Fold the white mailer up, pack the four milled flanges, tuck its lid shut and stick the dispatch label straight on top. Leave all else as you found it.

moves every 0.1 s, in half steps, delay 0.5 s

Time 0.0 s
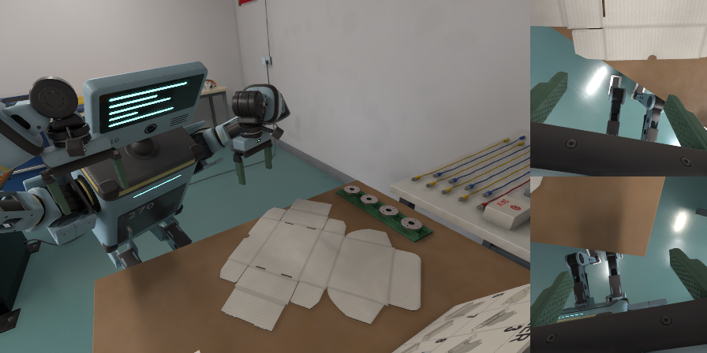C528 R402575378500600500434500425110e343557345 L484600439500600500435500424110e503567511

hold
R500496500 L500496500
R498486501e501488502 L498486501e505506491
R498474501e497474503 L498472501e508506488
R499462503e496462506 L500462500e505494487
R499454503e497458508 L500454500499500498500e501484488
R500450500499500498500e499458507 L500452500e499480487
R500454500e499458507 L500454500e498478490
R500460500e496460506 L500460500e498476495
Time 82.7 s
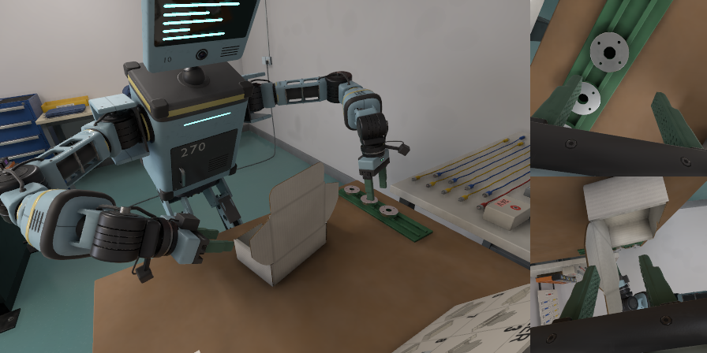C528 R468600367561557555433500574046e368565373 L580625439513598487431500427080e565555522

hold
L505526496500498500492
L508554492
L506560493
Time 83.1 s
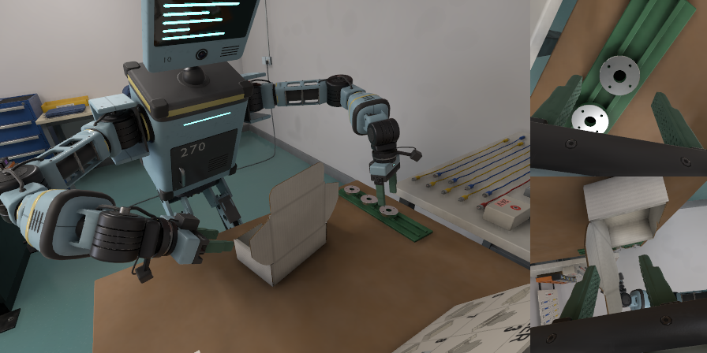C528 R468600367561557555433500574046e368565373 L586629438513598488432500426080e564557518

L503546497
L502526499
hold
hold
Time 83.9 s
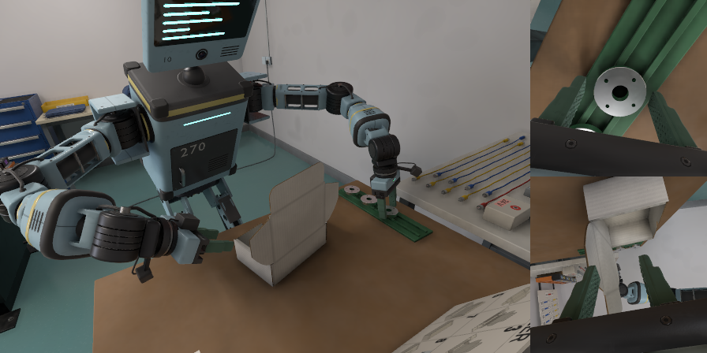C528 R468600367561557555433500574046e368565373 L588641437513598488433500426072e564564515

hold
hold
L494468501
L482436504500502500500e505464515
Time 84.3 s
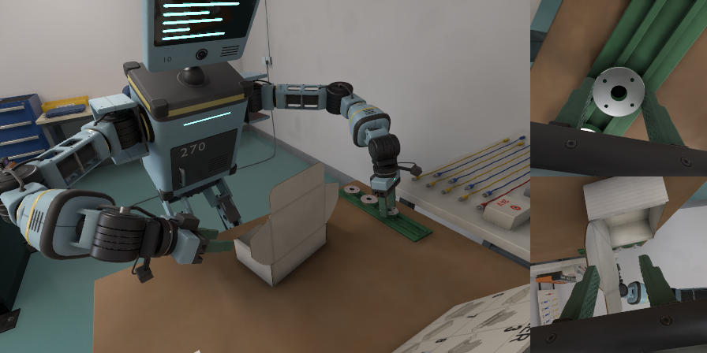C528 R468600367561557555433500574046e368565373 L588640437513598488433500426054e564563515

L453418508e505452526
L419424514500502500500
L394442517500504500500
L381464518
L374476512501502502500e498480501
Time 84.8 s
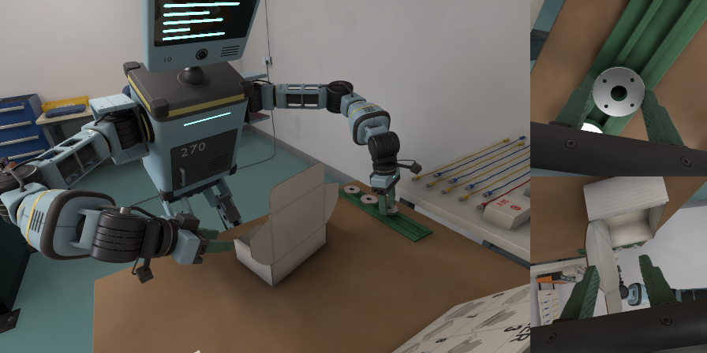C528 R468601367561557555433500574046e368565373 L587638437513598489433500426054e564563516

L373482499501504502500e494482472
L381488468e487484436
L392494439503502501500e478492407
L403492414500504500500e467492390
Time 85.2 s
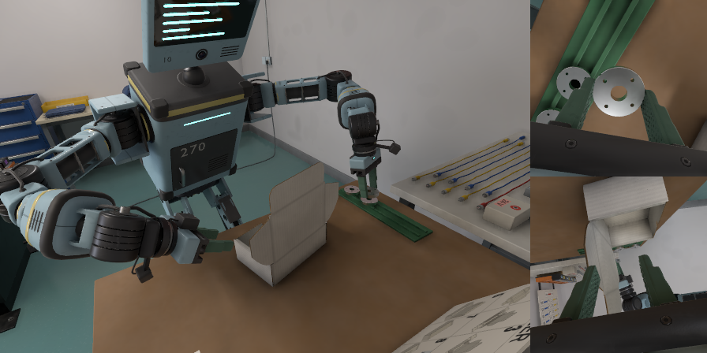C528 R468600367561557555433500574046e368565373 L568622440514598488431500428054e565554522

L409506409e456500386
L409508407498504501500e450508391
L411518413e445516400
L426556432e447532416
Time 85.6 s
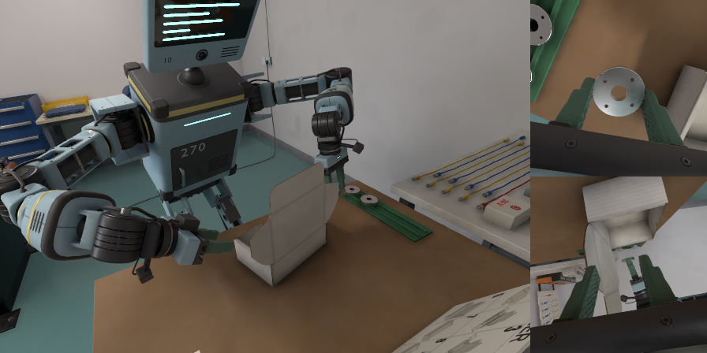C528 R468600367561557555433500574046e368566373 L542618436513598488430500429054e564550517

L449586450498502501500
L477602477
L495592493
L500562500
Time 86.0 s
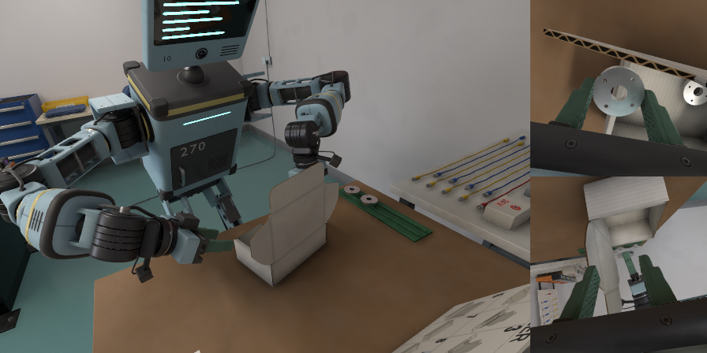C528 R468601367561557555433500574046e368565373 L522619417512599488428501431054e555550492

L501534502499500498512
L501514502
L501506502500500500500
hold
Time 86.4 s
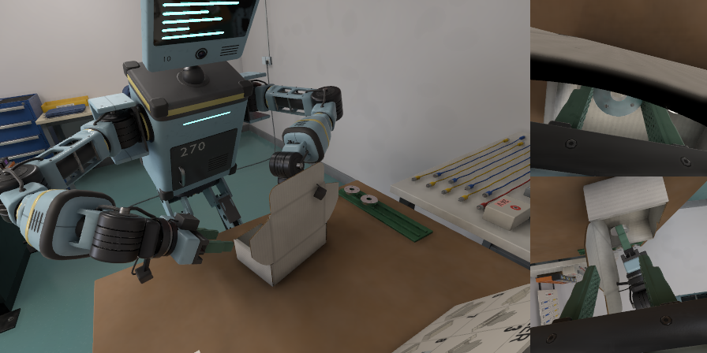C528 R468601367561557555433500574046e368565374 L513637408512599488427500431054e546559478

hold
hold
hold
hold
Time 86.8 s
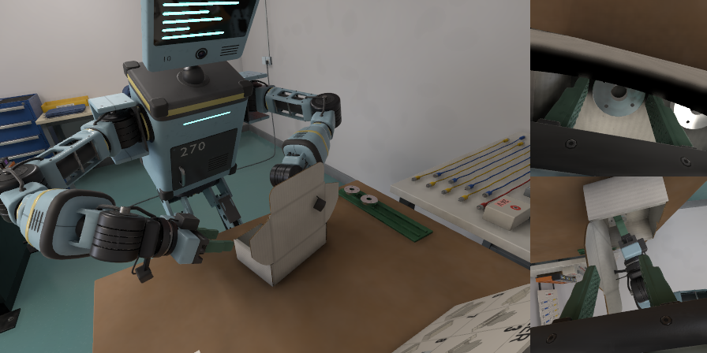C528 R468600367561557555433500574046e368565374 L513644408513598487427501431065e545565478

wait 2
L500470500e502476499
L503434501e510456507
L509404509e517442519
L521396523500500500514e524438533
L548414549500498500500
L570448574
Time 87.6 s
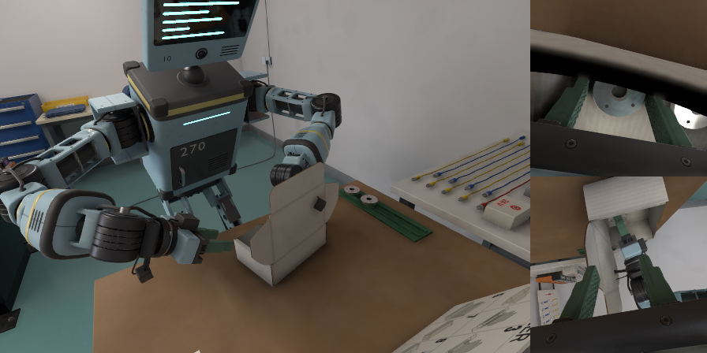C528 R468600367561557555433500574046e368565373 L513644408512598487427500431066e545565478

L581480589503498501500
L586492591500496500500e549492605
L588498590500496500500
L589500587
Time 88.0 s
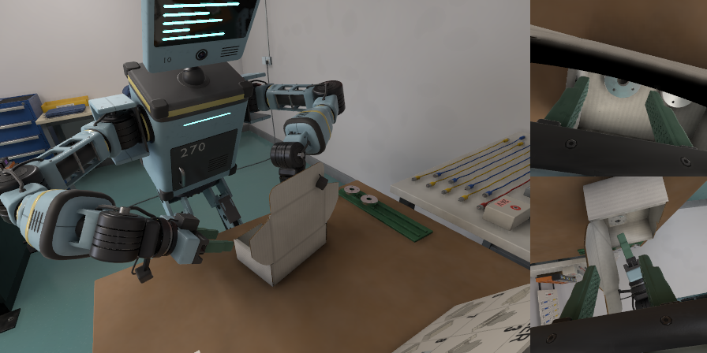C528 R468600367561557555433500574046e368565373 L515626410513598487427500431070e548554482

L597504580503498501500
L603510570502496499500e515510592
L607518560502496499500e508510577
L607526549e503514562
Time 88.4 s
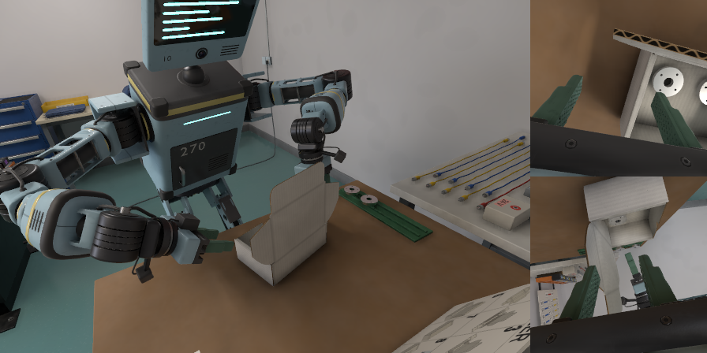C528 R468600367561557555433500574046e368565374 L530619426512598487428500430080e560550503

L591532538500498500500e501516548
L569532528500496500500
L548532520
L533522511499498498500
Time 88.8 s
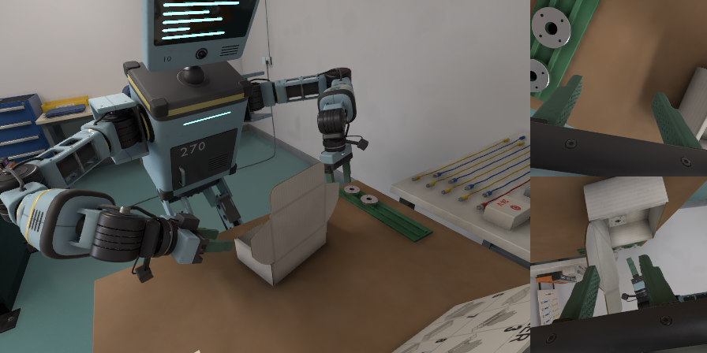C528 R468600367561557555433500574046e368565373 L553619445513598488430500428080e565552526

L517512508499498498500
hold
L500500500
hold
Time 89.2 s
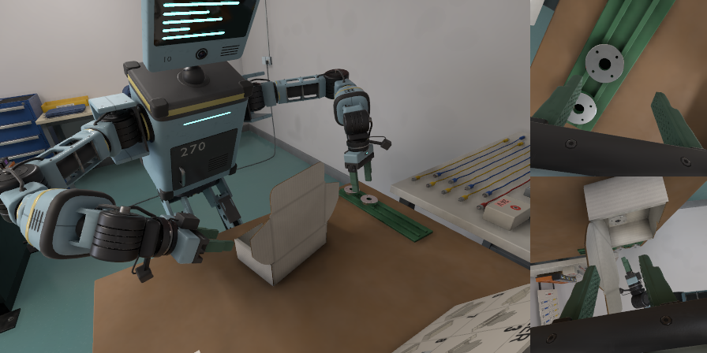C528 R468600367561557555433500574046e368565373 L572626454512599488432500427080e565555536

hold
hold
hold
L499498498
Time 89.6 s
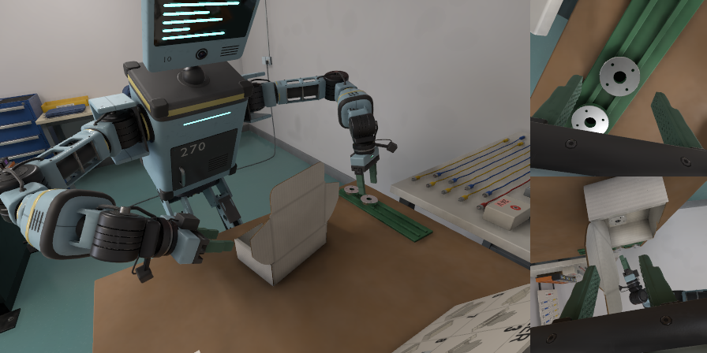C528 R468600367561557555433500574046e368565373 L577629456513598488432500426080e565556538

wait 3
L503528497500500500493
L506556493
L507560495
L505546496
L502526499
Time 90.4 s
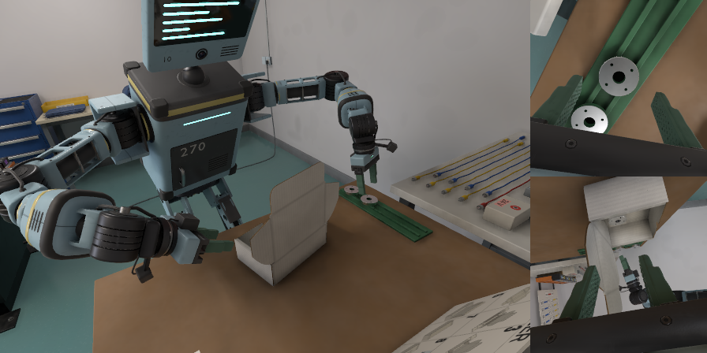C528 R468600367561557555433500574046e368565373 L577628456513598488432500426080e565556538

hold
hold
L500500500500500500470
hold
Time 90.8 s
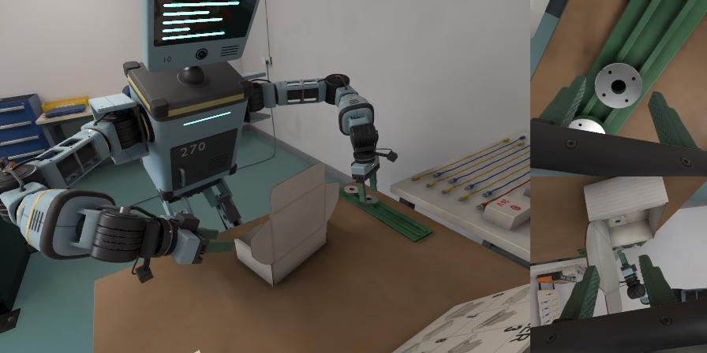C528 R468600367561557555433500574046e368565373 L578637455513598488432500426073e566560535

hold
hold
hold
hold
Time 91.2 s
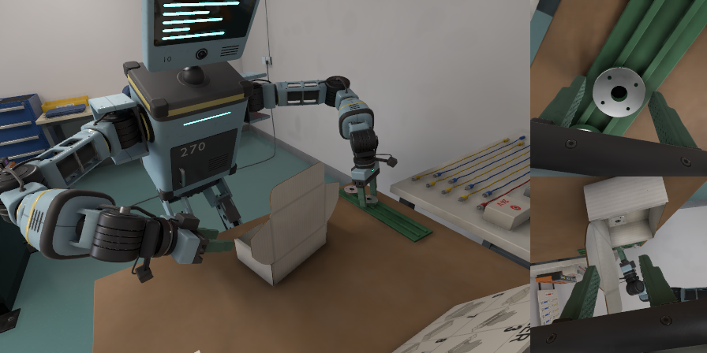C528 R468600367561557555433500574046e368565373 L578641455513598488432500426073e566561534

L494466496e501482502
L483432492e500466504
L453416482
L421420469500502500500
L395442461
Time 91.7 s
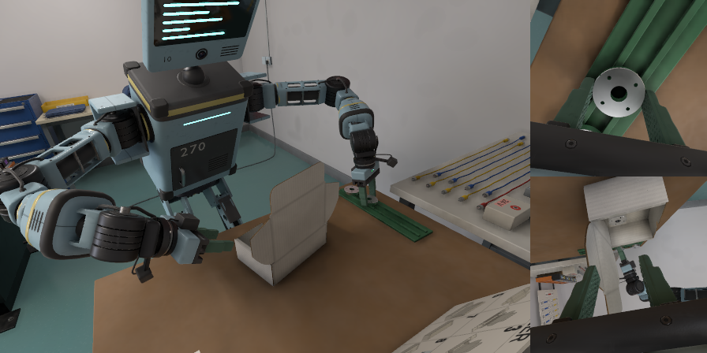C528 R468600367561557555433500574046e368565373 L578641455513598488432500426055e566561534

L384460455501504502500e496476441
L378476456501504502500e492480427
L375482459e488480424
L373490460500504500500e481484412
